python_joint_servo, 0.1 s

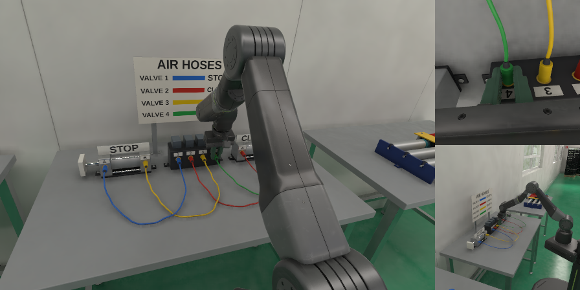R joints -28 57 65 0 43 0, 685 258 907, 23 12 -97, -47 88 0, 15. Torso joints 498. Base. Camera -175 147 1423, 87 11 -47, 16 -98 7
arm.servo_j([-0.488, 0.990, 1.132, -0.004, 0.753, 0.004])
arm.gripper.move(0.015)
torso.move(0.498)
base.move(0.000, 0.000, 0.000)

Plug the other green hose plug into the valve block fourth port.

arm.servo_j([-0.487, 0.987, 1.139, -0.005, 0.748, 0.004])
arm.gripper.move(0.032)
